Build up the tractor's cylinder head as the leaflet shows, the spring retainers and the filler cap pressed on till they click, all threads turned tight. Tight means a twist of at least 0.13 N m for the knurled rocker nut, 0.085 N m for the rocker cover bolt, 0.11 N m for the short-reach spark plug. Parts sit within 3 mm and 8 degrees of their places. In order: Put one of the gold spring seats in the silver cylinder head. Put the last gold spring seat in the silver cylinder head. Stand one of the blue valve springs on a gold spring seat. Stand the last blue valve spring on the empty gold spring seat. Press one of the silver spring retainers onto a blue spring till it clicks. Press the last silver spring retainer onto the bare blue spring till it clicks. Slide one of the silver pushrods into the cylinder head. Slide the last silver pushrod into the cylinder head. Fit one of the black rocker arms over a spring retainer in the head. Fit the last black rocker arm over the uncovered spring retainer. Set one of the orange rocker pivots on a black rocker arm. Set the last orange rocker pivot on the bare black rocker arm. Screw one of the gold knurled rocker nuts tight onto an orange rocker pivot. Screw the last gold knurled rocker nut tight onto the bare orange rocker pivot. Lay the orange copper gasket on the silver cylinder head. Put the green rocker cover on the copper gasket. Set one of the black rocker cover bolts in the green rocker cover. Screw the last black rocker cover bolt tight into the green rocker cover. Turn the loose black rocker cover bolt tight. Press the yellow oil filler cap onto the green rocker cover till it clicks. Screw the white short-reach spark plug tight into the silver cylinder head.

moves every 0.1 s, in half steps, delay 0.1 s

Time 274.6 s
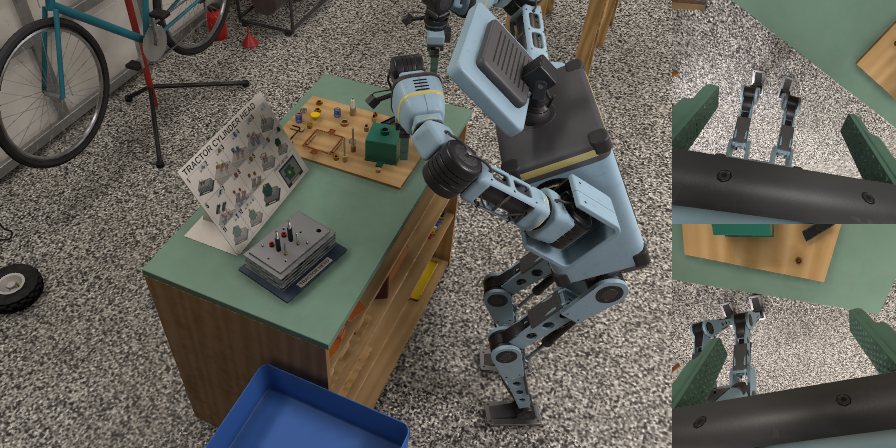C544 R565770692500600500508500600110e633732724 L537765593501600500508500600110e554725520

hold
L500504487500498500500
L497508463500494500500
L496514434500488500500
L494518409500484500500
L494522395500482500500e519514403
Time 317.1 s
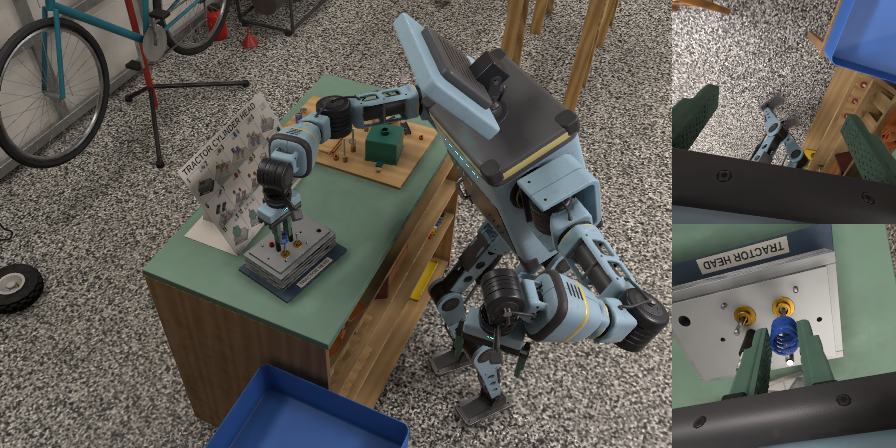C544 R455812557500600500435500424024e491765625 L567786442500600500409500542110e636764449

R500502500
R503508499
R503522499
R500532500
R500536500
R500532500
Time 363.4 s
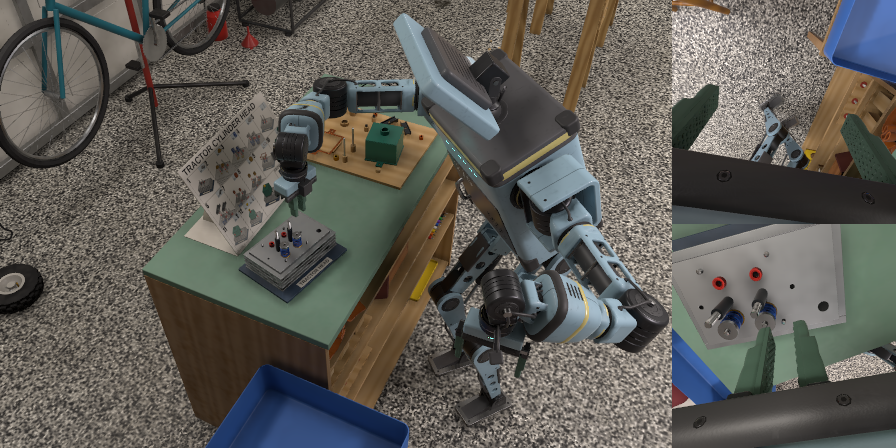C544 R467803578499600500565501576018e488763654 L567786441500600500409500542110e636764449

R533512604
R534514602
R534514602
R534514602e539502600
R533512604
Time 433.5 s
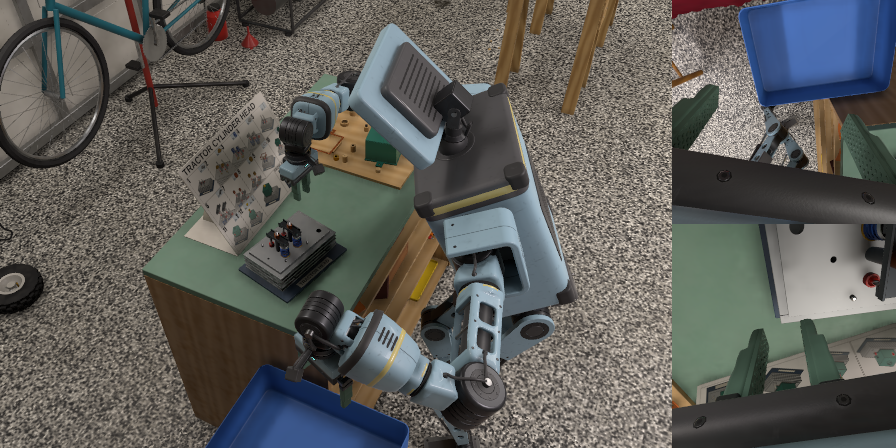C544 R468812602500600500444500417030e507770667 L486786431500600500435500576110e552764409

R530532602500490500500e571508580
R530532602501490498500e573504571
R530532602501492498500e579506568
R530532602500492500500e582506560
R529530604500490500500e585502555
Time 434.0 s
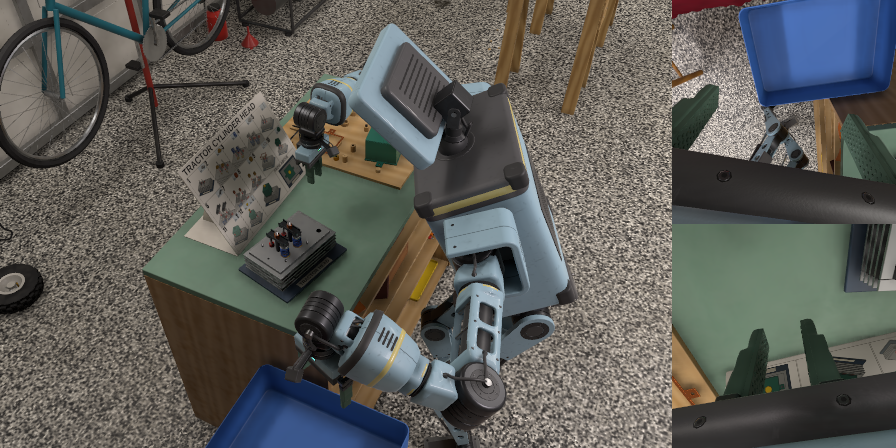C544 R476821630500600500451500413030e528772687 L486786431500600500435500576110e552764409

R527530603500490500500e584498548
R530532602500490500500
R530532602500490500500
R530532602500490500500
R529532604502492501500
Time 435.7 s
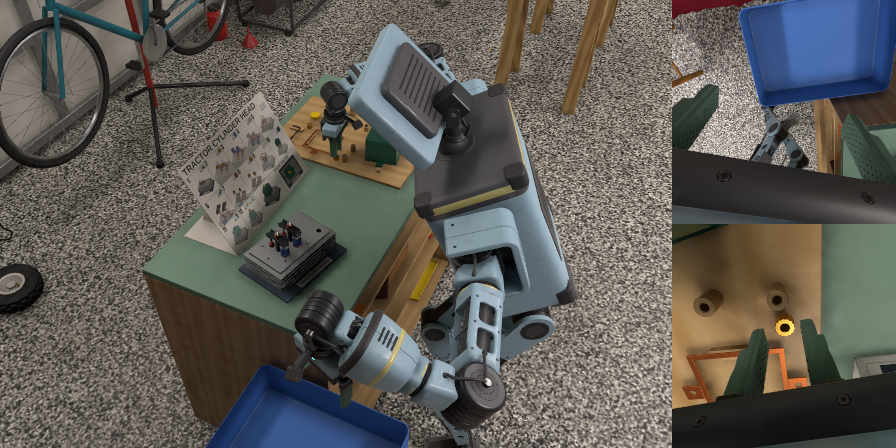C544 R490838678500600500465500406030e563770700 L486786431500600500435500576110e552764409

R501528498
R500524500
R500514500
hold
hold
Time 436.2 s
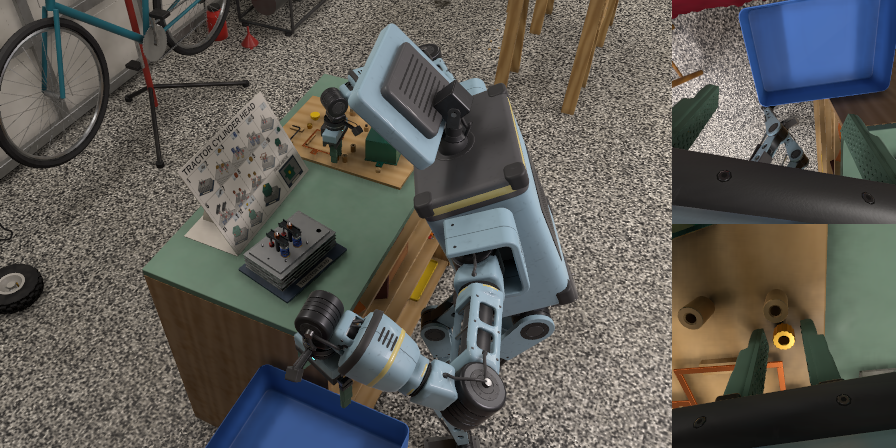C544 R490844677500600500466500406030e562771700 L486786431500600500435500576110e552764409

R500500500500500500479
hold
hold
hold
hold
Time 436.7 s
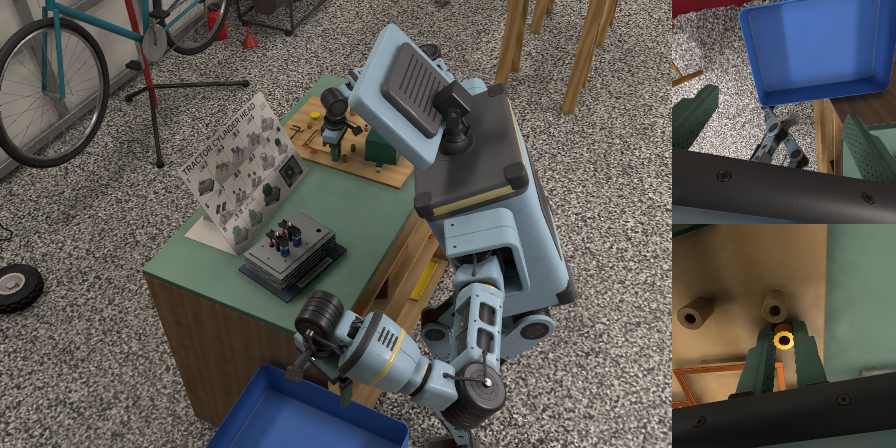C544 R490844677500600500466500406017e562771700 L486786431500600500435500576110e552764409

hold
R500478500
R497454496
R492428485500496500500
R483414470501492498500
R471418449501488498500e457490493
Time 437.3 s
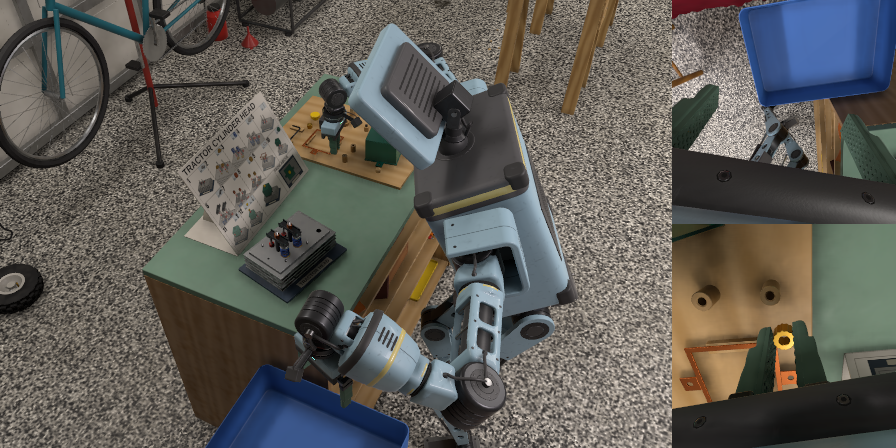C544 R488833675500600500467500405017e562770700 L486786431500600500435500576110e552764409

R462432431500482500500
R452452418500478500500
R449470410500476500500
R447480409500476500500
R447482409500476500500
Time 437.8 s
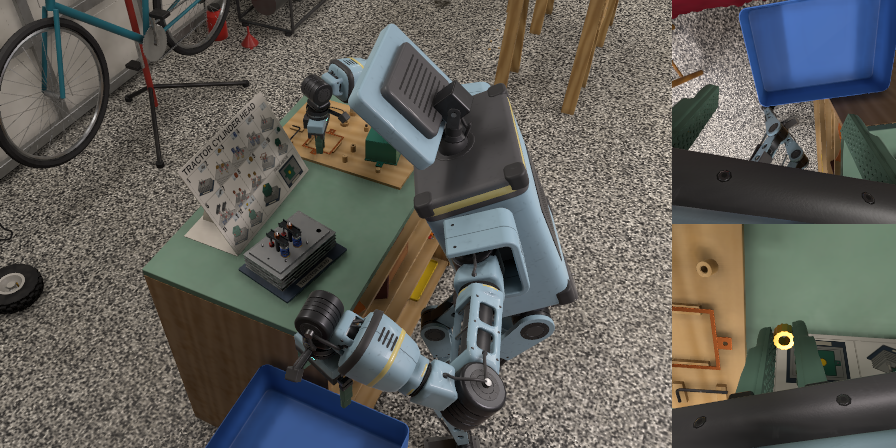C544 R477819655500600500485500401017e545769695 L486786431500600500435500576110e552764409

R449482406500476500500
R455482404500476500500
R457482403497476501500e423494447
R460482402499476502500e426490441
R465482400500476500500e429492436
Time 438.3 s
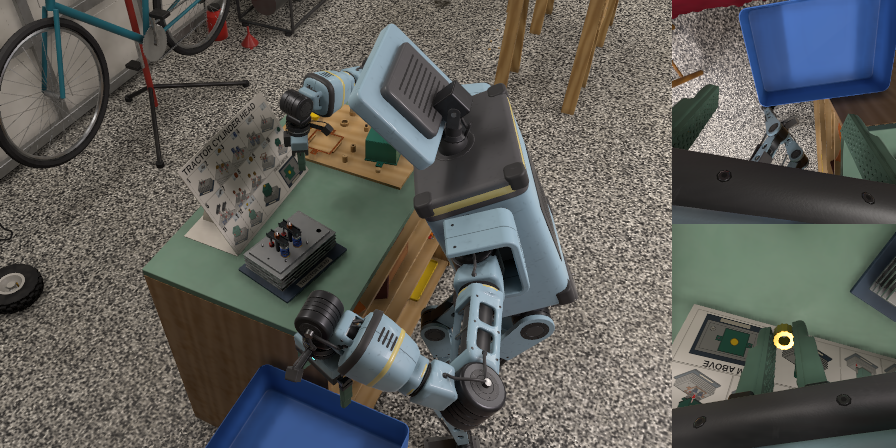C544 R463813627500600500510500400017e519769680 L486786431500600500435500576110e552764409

R467482396500474500500e433492431
R471482396500474500500
R475480398499476502500
R480482396499476502500
R482482397500476500500
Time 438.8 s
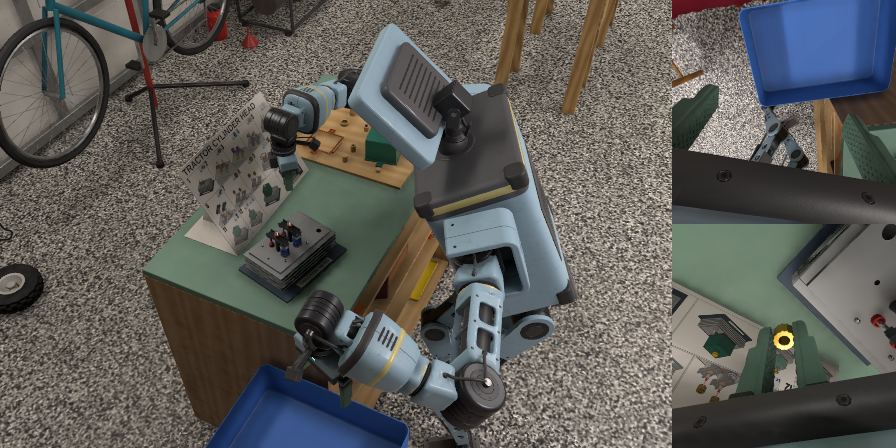C544 R456809602500600500530500405017e505768664 L486786431500600500435500576110e552764409

R486482394500476500500
R487482395500476500500e464480412
R489482396499476502500
R487484399499476502500
R490492413500480500500
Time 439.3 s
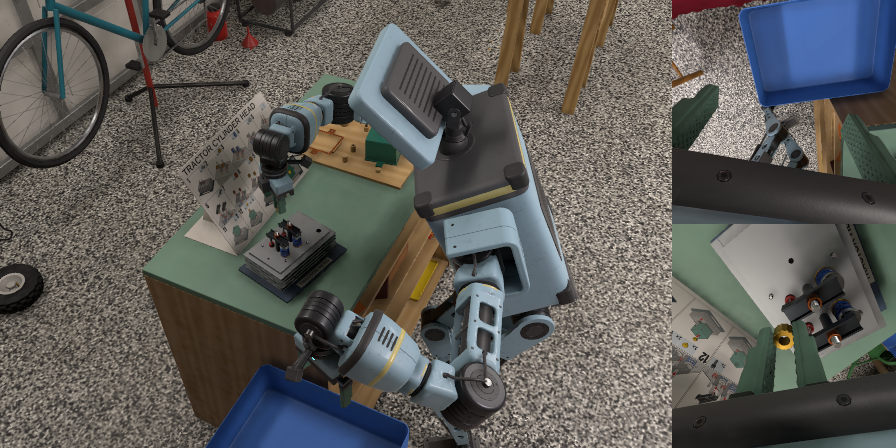C544 R452804571500600500553500415017e492763635 L486786431500600500435500576110e552764409

R491502434500486500500
R496520461497492501500
R499530484497496501500
R499522497500498500500
hold
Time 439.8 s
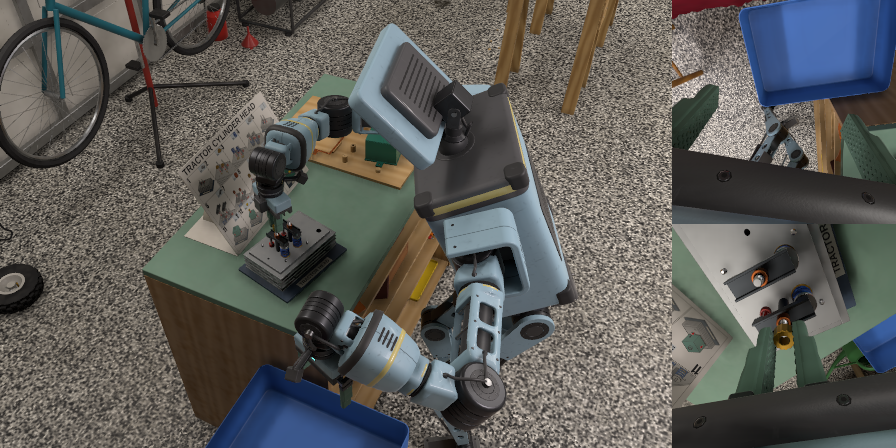C544 R451808561500600500560500420017e491765626 L486786431500600500435500576110e552764409

hold
R500500500
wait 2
R500506500
R502512501
R501516503
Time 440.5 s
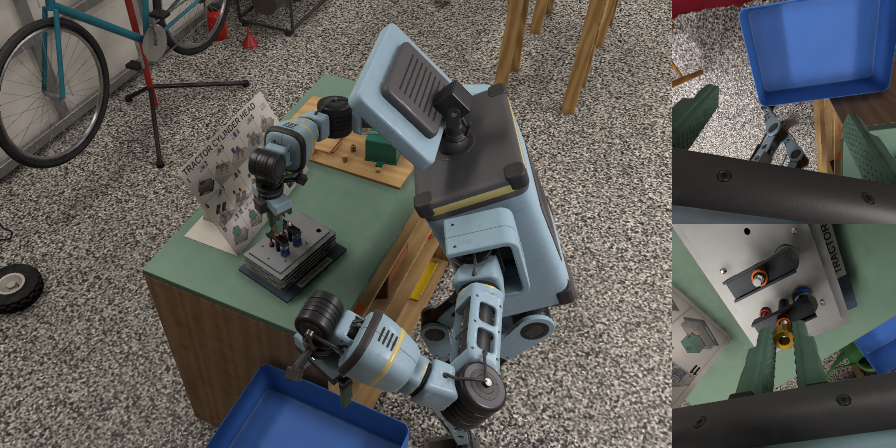C544 R451809561500600500560500420017e491766626 L486786431500600500435500576110e552764409

R500514500500504500500
R500510500500522500500
R500504500500546500500e501498503
R500504500500574500500
R501504498500596500500
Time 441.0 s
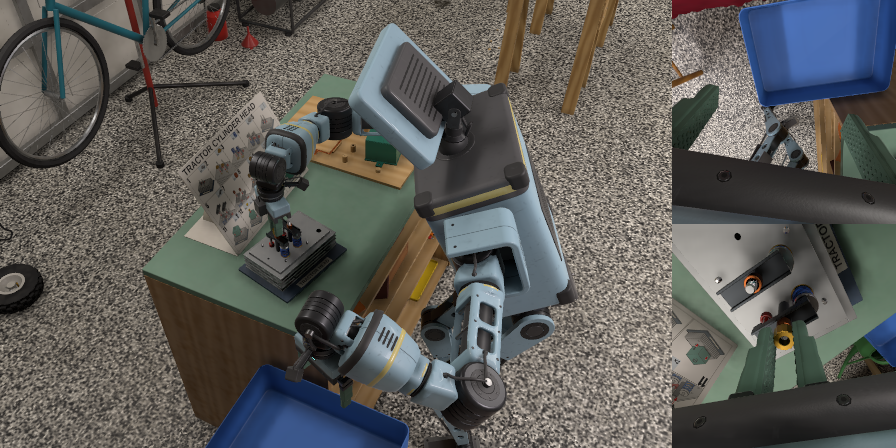C544 R451810561500600500546500411017e491767627 L486786431500600500435500576110e552764409

R501504498500608500500
R501504498500610500500e499502497
R500504500500608500500
R500504500500608500500
R498504499501610498500e500504496
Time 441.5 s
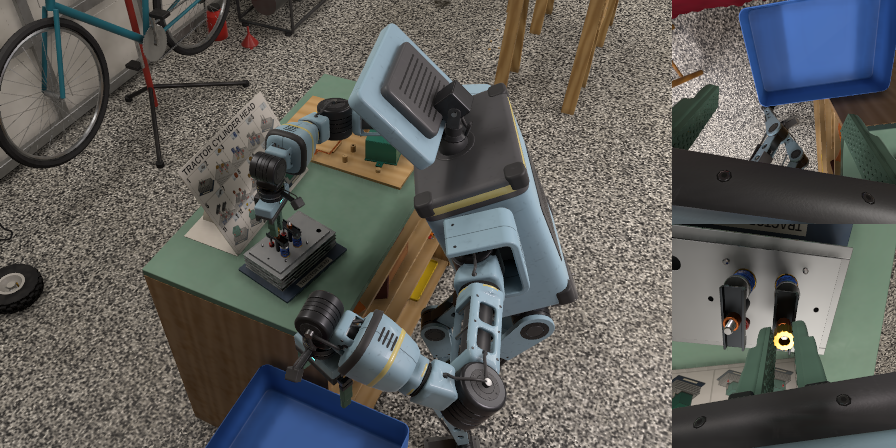C544 R451810561500600500455500411017e491767626 L486786431500600500435500576110e552764409

R498504499501610498500
R498504499500608500500
R498504499500608500500
R497504501500608500500e500502500
R497504501500610500500
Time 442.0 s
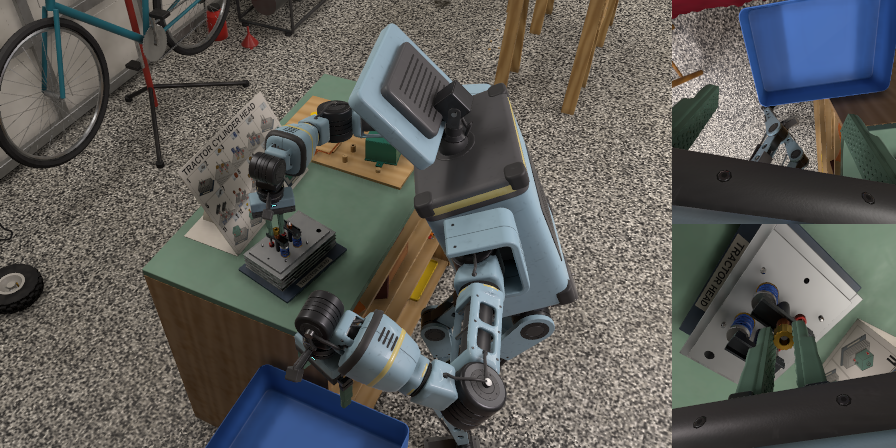C544 R451810561500600500401500489017e491769625 L486786431500600500435500576110e552764409

R497504501500610500500
R499504502500610500500
R499504502500608500500e500504500
R499504502500610500500
R499504502500610500500
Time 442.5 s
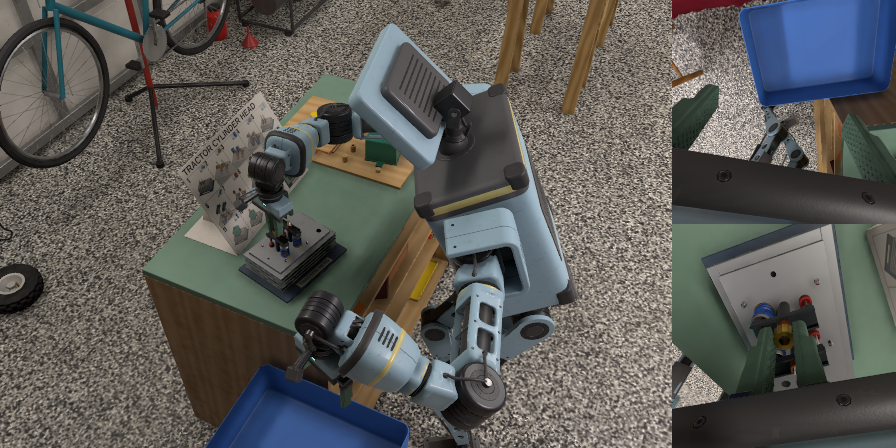C544 R450810561500600500436500577017e491770625 L486786431500600500435500576110e552764409

R499504502500610500500
R501504503500608500500e501506503
R501506503500610500500
R501504503500608500500e499500502
R501504503500610500500e499490506
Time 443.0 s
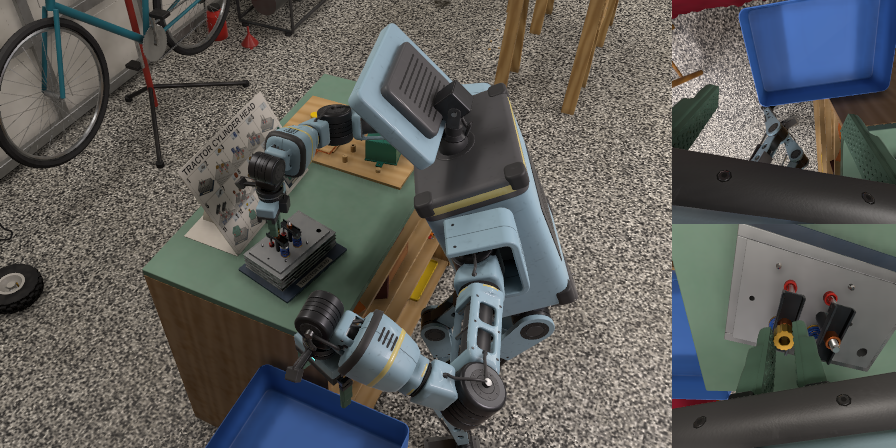C544 R450811561500600500539500592017e491771625 L486786431500600500435500576110e552764409

R501504503500610500500
R501504503500610500500e501500503
R502504501500610500500
R502504501500606500500
R502504501500588500500
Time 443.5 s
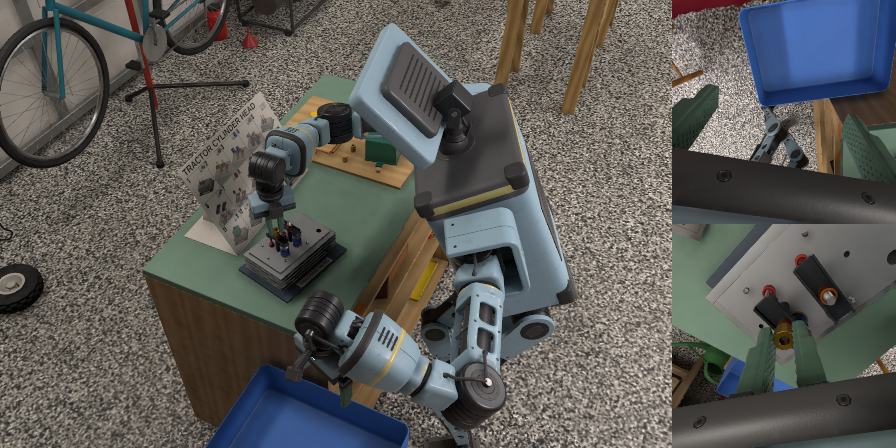C544 R450811561500600500599500517017e491771625 L486786431500600500435500576110e552764409

R502504501500562500500
R502504501500534500500e499500502
hold
hold
hold
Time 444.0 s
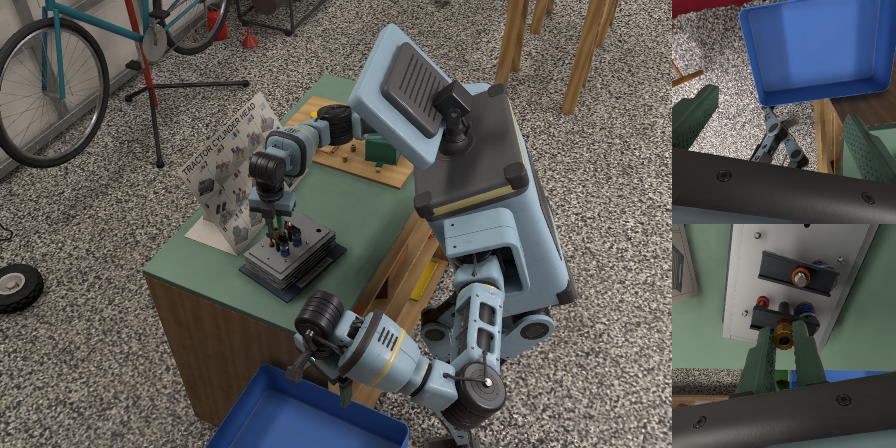C544 R451811561500600500597500478017e491771626 L486786431500600500435500576110e552764409

R502504501500476500510
R500502500500450500508
R500502500500422500500
R498498499500400500500e501492503
R498498499500390500500
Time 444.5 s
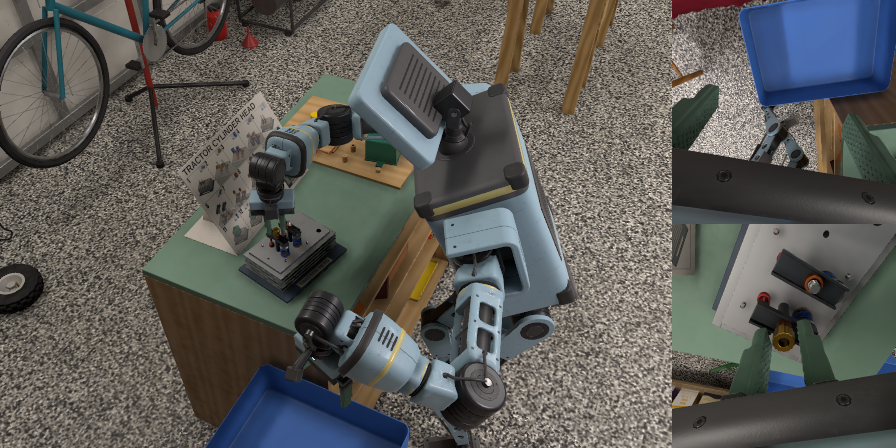C544 R451811562500600500599500511025e491771626 L486786431500600500435500576110e552764409

R497498501500388500500
R499502502500388500500e499490502
R500500500500388500500
R499500497500388500500
R499500497500388500500
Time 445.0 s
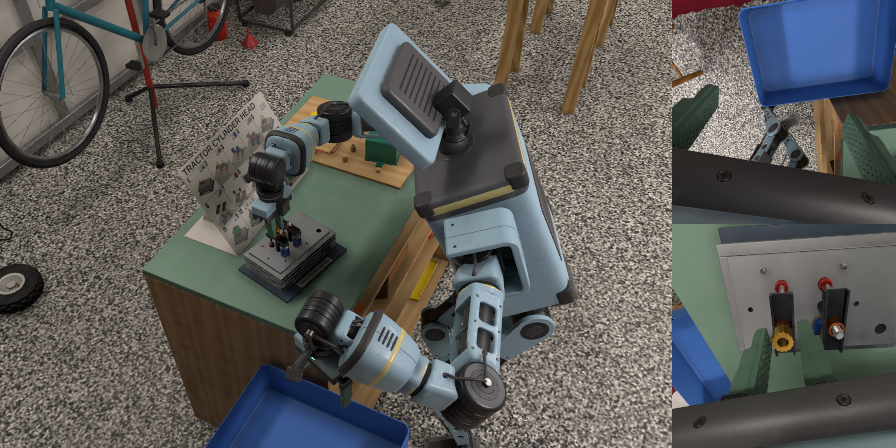C544 R450811562500600500542500591025e491769626 L486786431500600500435500576110e552764409

R498500499500388500500e500492500
R500500500500388500500
R500500500500388500500
R501502498500386500500
R501500498500386500500e498490499
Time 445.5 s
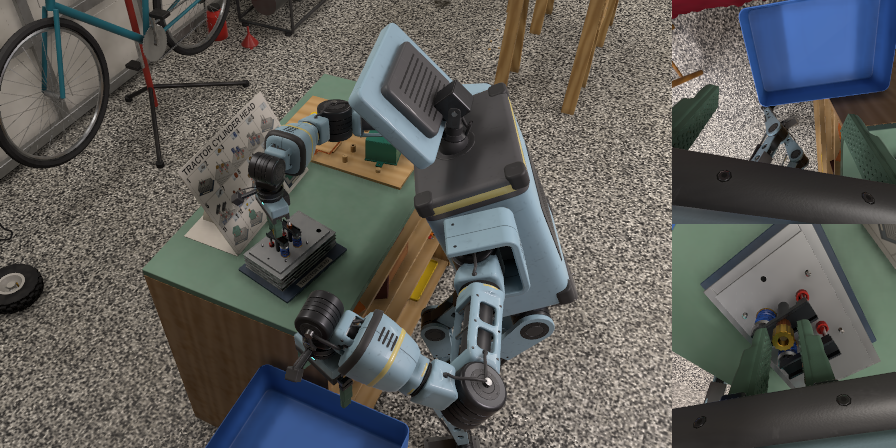C544 R450811561500600500443500582025e491768626 L486786431500600500435500576110e552764409

R501500498500388500500
R500498500500390500500
R502498501500388500500
R502500501500386500500
R500502500500388500500e501494503
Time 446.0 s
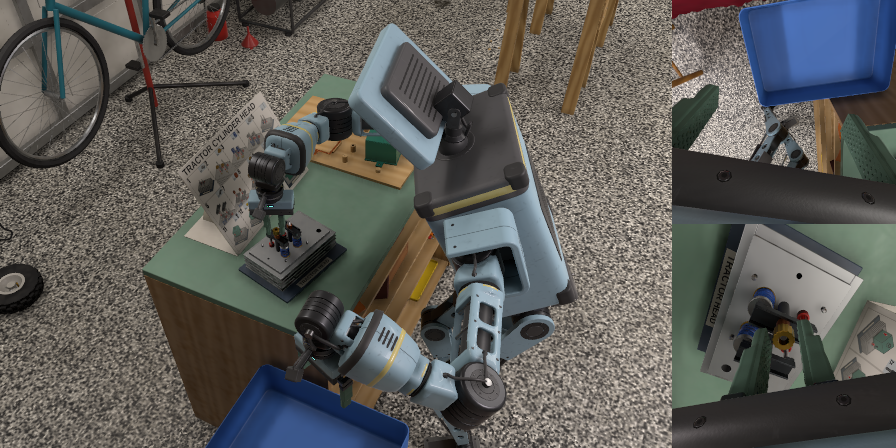C544 R451811561500600500402500483025e491767626 L486786431500600500435500576110e552764409

R500502500500388500500
R502500501500388500500
R502500501500388500500
R502500501500388500500e501492503
R500500500500388500500
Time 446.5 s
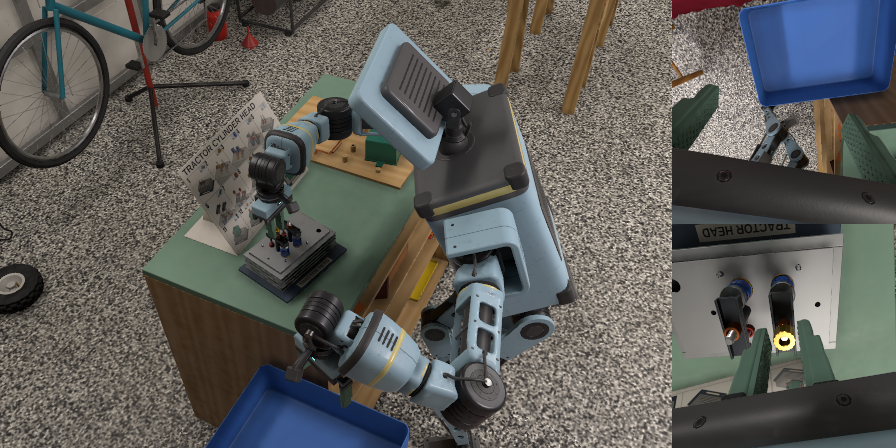C544 R451811561500600500456500410025e491767626 L486786431500600500435500576110e552764409

R500498500499386502500
R502502501500388500500
R501500503500392500500
R500500500500410500500e499494502
R500500500500438500484
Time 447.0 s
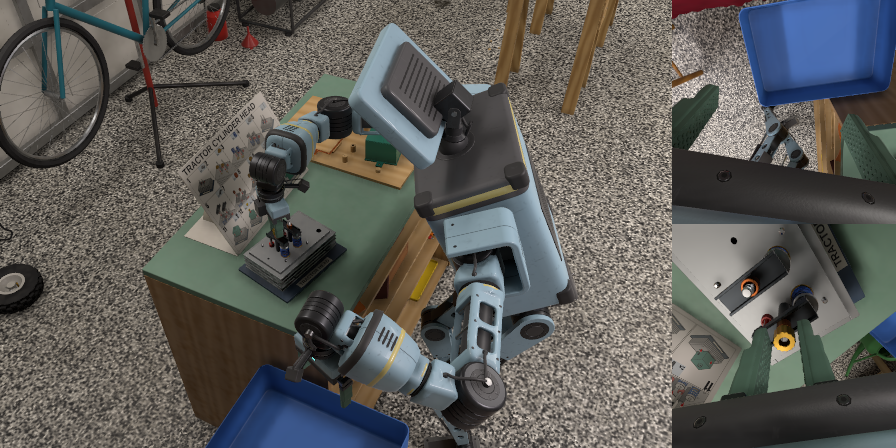C544 R451811561500600500554500416025e491766627 L486786431500600500435500576110e552764409

R500500500500488500500
R498498499500536500500
R501498498500576500500
R499498497500600500500e501498498
R499498497500612500500
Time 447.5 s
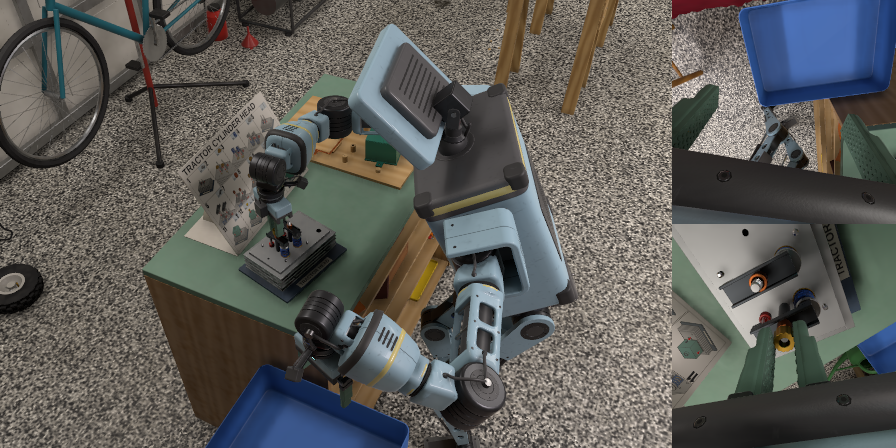C544 R451811561500600500552500414018e491766627 L486786431500600500435500576110e552764409

R499498497499612502500
R498498499499612502500
R498498499500612500500e500498500
R498498499500614500500
R497498501500614500500
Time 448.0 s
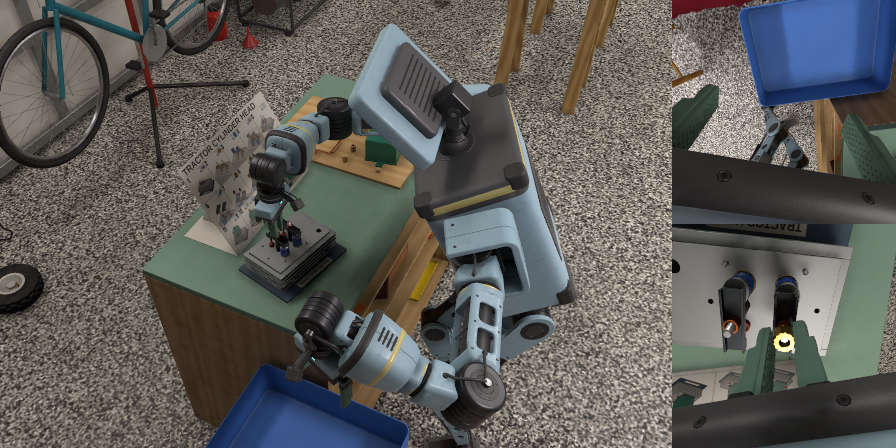C544 R451811561500600500453500412018e491766626 L486786431500600500435500576110e552764409

R497498501500612500500
R497498501500612500500e500498500
R497498501500614500500
R497498501500612500500
R498498504500612500500
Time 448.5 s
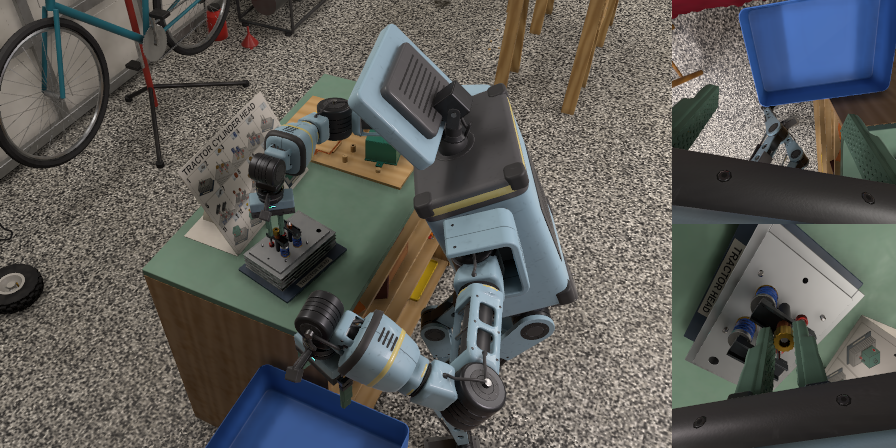C544 R451811561500600500400500496018e491767626 L486786431500600500435500576110e552764409

R498498504500612500500e500498500
R498498504500614500500
R500498504500612500500
R500498504501614498500
R501498503501614498500e500500500
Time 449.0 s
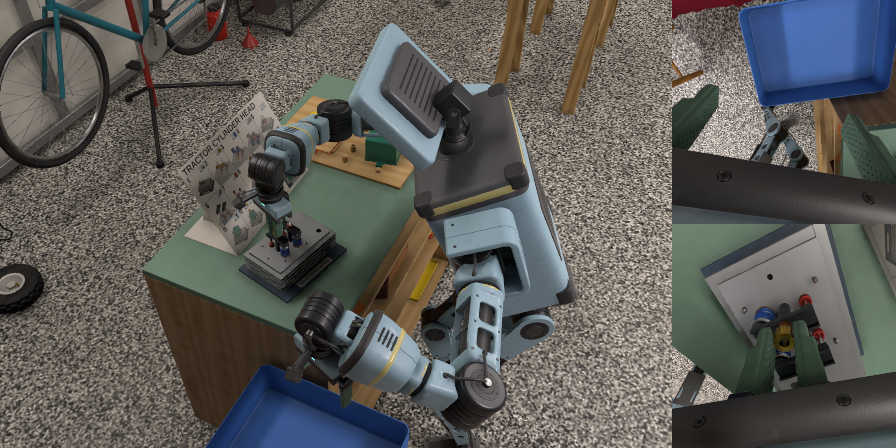C544 R450811561500600499446500584018e491768626 L486786431500600500435500576110e552764409

R501498503500612500500
R503498504500612500500
R503498504500612500500
R504498502501614498500e500502500
R504498502501612498500
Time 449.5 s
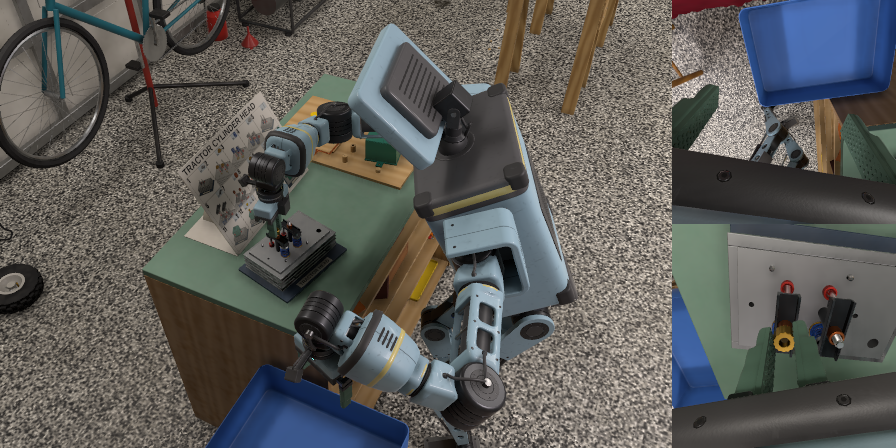C544 R450811561500600500554500584018e491770626 L486786431500600500435500576110e552764409

R504498502500612500500
R502500501500612500500
R503500499500610500500e501502498
R503500499500590500500
R503498499500564500500
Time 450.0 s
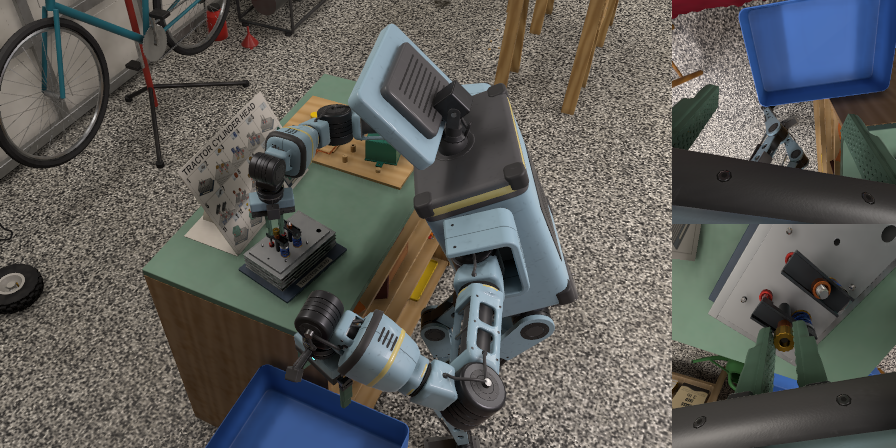C544 R451811562500600500600500507018e491771626 L486786431500600500435500576110e552764409

R503498499500534500500
R500498500500512500500
hold
hold
hold
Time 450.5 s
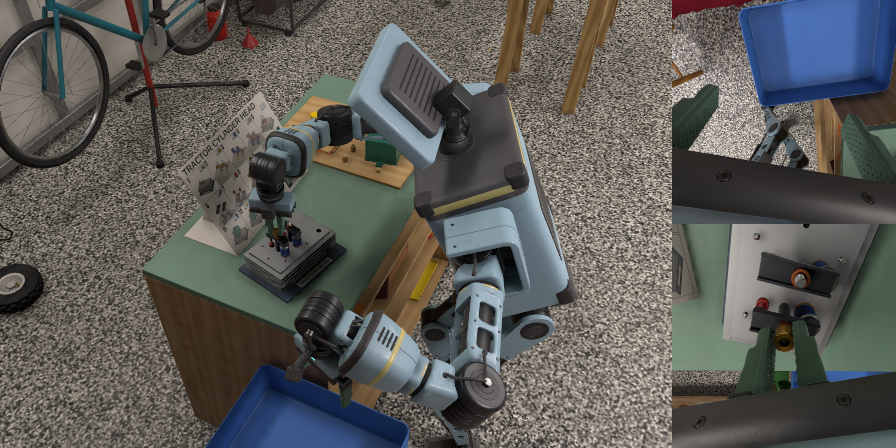C544 R451811562500600500597500477018e491772626 L486786431500600500435500576110e552764409

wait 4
R500496500500478500510
R500496500500450500507
R500500500500422500500
R500502500500400500500e499490502
R500500500500390500500
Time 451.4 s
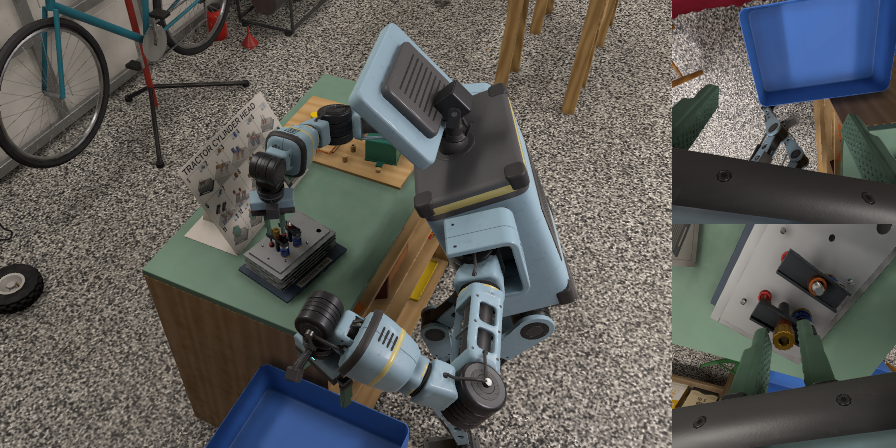C544 R451811561500600500595500530025e491771626 L486786431500600500435500576110e552764409

R497498501500388500500
R498502499500386500500
R498500499500386500500e498492499
R500500500500386500500
R500500500500388500500
